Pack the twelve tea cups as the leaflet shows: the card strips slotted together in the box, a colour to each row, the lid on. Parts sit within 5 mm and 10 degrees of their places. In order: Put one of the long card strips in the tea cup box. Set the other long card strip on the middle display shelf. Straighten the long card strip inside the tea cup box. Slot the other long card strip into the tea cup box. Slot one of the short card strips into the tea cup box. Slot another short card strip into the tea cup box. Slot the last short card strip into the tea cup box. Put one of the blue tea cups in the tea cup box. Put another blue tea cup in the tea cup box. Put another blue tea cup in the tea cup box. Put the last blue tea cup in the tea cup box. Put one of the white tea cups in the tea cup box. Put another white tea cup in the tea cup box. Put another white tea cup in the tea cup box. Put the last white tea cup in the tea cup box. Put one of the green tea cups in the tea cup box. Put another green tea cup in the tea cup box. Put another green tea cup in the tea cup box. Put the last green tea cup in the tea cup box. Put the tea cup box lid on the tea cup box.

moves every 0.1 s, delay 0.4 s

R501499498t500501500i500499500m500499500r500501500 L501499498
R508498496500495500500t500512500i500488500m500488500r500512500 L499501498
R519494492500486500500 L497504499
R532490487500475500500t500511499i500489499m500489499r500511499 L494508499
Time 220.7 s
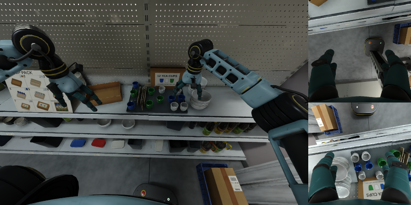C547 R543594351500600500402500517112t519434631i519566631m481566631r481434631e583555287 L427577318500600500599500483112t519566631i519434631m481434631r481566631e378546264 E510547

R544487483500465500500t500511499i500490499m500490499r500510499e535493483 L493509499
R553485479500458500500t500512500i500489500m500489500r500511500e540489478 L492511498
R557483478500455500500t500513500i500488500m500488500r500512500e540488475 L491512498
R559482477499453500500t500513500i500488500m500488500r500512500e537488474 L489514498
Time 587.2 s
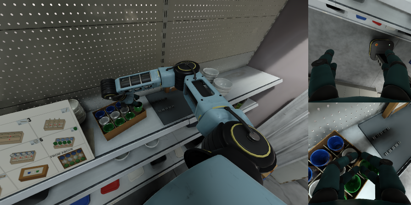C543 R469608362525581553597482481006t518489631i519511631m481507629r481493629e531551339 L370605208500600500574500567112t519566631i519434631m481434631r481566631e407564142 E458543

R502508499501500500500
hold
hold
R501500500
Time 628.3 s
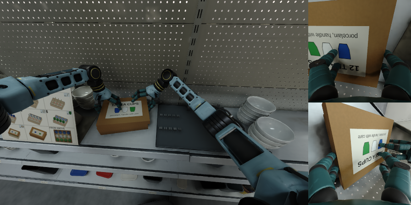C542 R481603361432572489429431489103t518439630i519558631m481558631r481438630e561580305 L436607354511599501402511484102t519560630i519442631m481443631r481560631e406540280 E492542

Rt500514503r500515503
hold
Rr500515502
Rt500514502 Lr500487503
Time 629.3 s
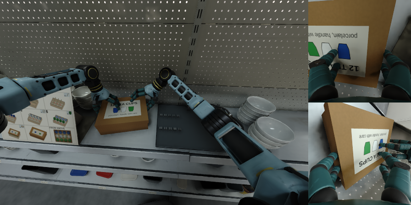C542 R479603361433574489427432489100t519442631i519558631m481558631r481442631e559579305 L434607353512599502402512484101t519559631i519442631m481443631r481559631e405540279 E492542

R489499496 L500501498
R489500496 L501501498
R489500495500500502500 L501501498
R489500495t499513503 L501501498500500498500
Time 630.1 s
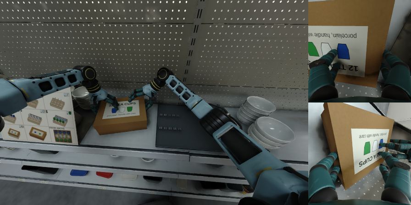C542 R477603360434574489427433489100t519442631i519558631m481558631r481442631e557579305 L431607353513599502402513484100t519558631i519442631m481443631r481558631e403541278 E492542

R489502496 L501504499
R489502496t500514503r500515503 L501504499t500490502
R489503496 L501505499500500497500r500488502
R489504496499500503500 L501506499
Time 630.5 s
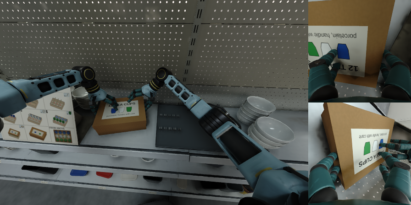C542 R476603360434575489426434489101t518441631i519558631m481558631r481441631e556578305 L430608353513599501402514484100t519557631i519442631m481443631r481558631e403541278 E492542

L501506499
Lr500489502
Rr500515503 Lt501491503
hold
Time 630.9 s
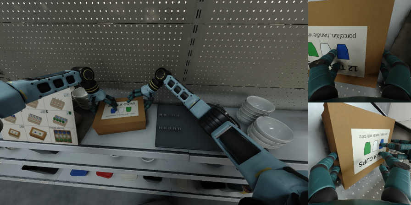C542 R475603360435575490426434489101t518441631i519558631m481558631r481441631e555578306 L429608353514599502402514484099t519557631i519442631m481443631r481557631e402542278 E492542

Rt500514502
hold
Rr500515503 Lt500491502
R492499497500499504500 L504501499500500499500
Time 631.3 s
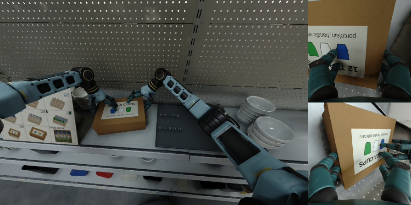C542 R475604360435575489425434489100t518442631i519558631m481558631r481442631e555578306 L429609353514599502402514484100t519558632i519442631m481442631r481557631e402542278 E492542

L504500499t499491501
R493498498 L504499500r500489503
R493497498500500505500 L505499500e506498504
R494497498 L505498501
R494498498
R494498498 L505499501t500489502
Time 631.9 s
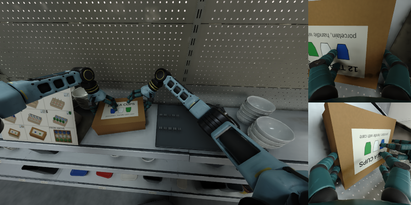C542 R475604360435575489426434489100t519442631i519558631m481558631r481442631e555578305 L429609353514599501402514484100t519558632i519442631m481442631r481558631e402542278 E492542

R494498499 Lr500486503
L505500501t500488502
R494498499 L505500501r500485502
Lt500487502
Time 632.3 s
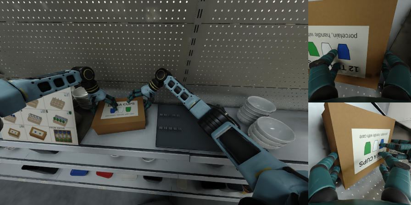C542 R475604361434574489427433489100t519443631i519558631m481558631r481442631e556579305 L430608353514599502402514484102t519560631i519442631m481442631r481560631e403541278 E492542

hold
Rt500512503r500514502 Lr500484503
Lt500487502
Lt500486502
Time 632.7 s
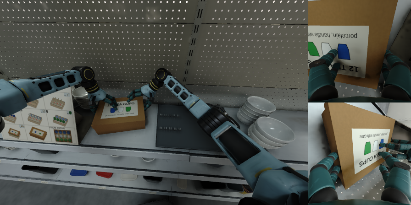C542 R475604361434574489427433489099t519443631i519558631m481558631r481442631e556578305 L430608354514599502402514484102t519560631i519442631m481442631r481560631e404541279 E492542

Lr500484503
Rt500512502 Lt499486502
Lr500483503
R495499497
R495499496r500513502 L506498499501501500500
R495499495 L506497498t500486503
R494498494501500504500 L506497497502501501500r500483503
R494498493502500505500 L505497496t500486503
R492498492 L504497494
R491498491t500512502 L503498493t500486502r500483502
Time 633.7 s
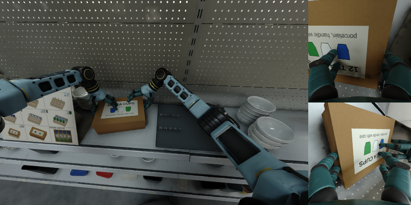C542 R475604361434574489427433489100t519442631i519558631m481558631r481442631e555578306 L429608354514599502402514484101t518559631i519442631m481442631r481559631e404541279 E492542

R490499491500499503500 L501500493501500498500
R489500491500499502500 L500503493
R488501492500500501500t500513502 L500505495501500497500
R487501493500500501500r500515503 L500506496500500496500t500488502
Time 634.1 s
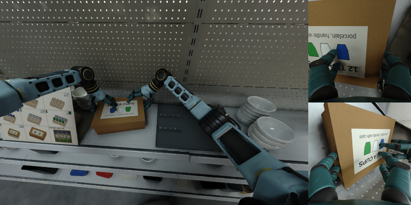C542 R475603360433574491427432488101t519441631i519558631m481558631r481441631e557579305 L429607353512599503402512485100t518558631i519442631m481442631r481558631e402540277 E492542

R487502495499500501500 L500507497499500496500r500486502
R487503496498500501500 L499509499498500496500t500489502
R488503497
Rt500514503r500516503 Lt500490502r500487502
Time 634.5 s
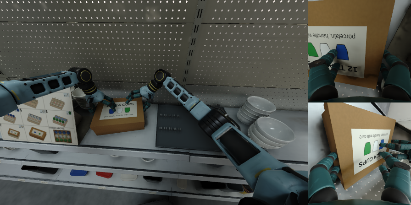C542 R473604359434575491426433487101t519441631i519558631m481558631r481441631e556580305 L428608351513599504402514485099t518556631i519442631m481442631r481556631e400540276 E492542

Lt500491502
Rr500517503 Li500502500r500488503
Lt500492502r500489503
Rt500515503 L502505499
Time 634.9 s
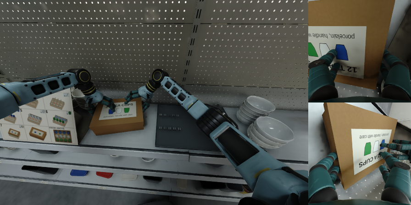C542 R472604359436576490425435488101t518441631i519558631m481558631r481441631e553579306 L426609352515599503402515485099t518556632i519441631m481442631r481556631e399541277 E492542

Lt500492502i500503501m500501501r500489502
R492499497499500505500r500517503 L504502499500500499500t500493501r500489502
R494498498499500506500t500515503 L506498500500500500500
R496495498r500518503 L507496501r500490502
R497493498 L508495501500500500500
R497492497t500515503 L508495500
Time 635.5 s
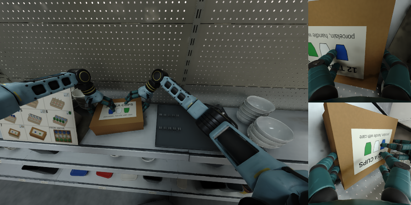C542 R472605359436576490425435488101t518441631i519558631m481558631r481441631e553578306 L426609352515599503402516485099t518556632i519441631m481442631r481557632e399542277 E492542

R496493496500499503500 L507496498500500499500t500491502m500499500r500488502
R495494496 L507497498
Lr500487502
Lr500486502
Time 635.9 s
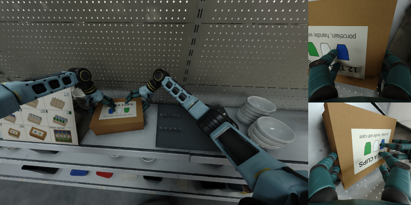C542 R473604359435575490426434489100t519442631i519558631m481558631r481441631e555579305 L427609352515599503402515484100t518558631i519443631m481443631r481559632e401541276 E492542

Lt500489502i500499500r500485502
Lt500488502
Rt500513502r500516502
Li500499500r500484502
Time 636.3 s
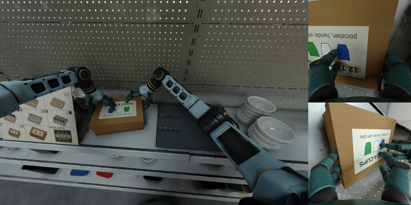C542 R473603359435575490426434488099t519443631i519558631m481558631r481443631e555578305 L428607352516599503403516484100t518560631i519444631m481442631r481560631e401541276 E492542

R493498496500500502500 L504501498t501488502m500499499
R491499496 L502502498501500499500t501487502i500498500r500484502
R489499495 L501502498r500484502
R488499495501500502500 L501502498r500484502
R488499495t500513502 L501502498501500499500t500488502
R488499495500500501500r500516502 L501503498500500498500
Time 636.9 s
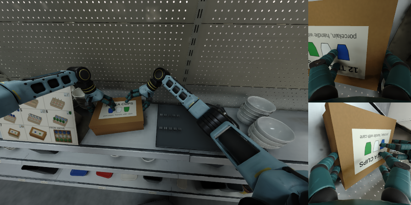C542 R473603359435575490426434488099t519443631i519558631m481558631r481443631e555578305 L427608352516599503403516484100t519559631i519443631m481442631r481559631e401541276 E492542

R488499495500500501500t500513502 L501504498500500497500m500501501
R489499495 L501505498m500502501
R490499496499500501500r500516503 L502505499500500498500t500489503r500485503
R491500496 L503505499500500498500
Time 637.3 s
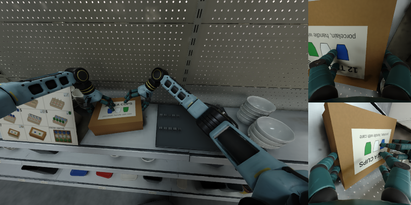C542 R471603359436576491425435488100t519442631i519558631m481558631r481442631e553578305 L426608352517599504403517484101t519558631i519441631m481441630r481558631e399541275 E492542

Li500501500
Li500501499m500503501
hold
Lr500486503
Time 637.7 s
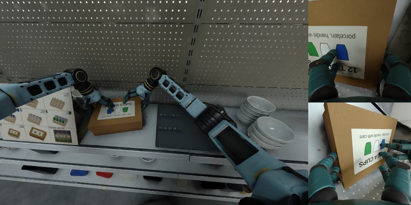C542 R470603359438578490423437488101t518442631i519558631m481558631r481441631e552577306 L425609352519598503403519484101t519558631i519441631m481441631r481557631e398542275 E492542

hold
Rr500517503 Lt499490502i500502501
Lm500504501
R491500497500500502500 L505507499
R491500497500500501500 L506509500499501499500
R490500497499500500500 L508511500499501500500t500490501i500502501m500504501
R490500497499499500500t501514503 L509514500r500486502
R491500497499499500500 L510516500499501501500
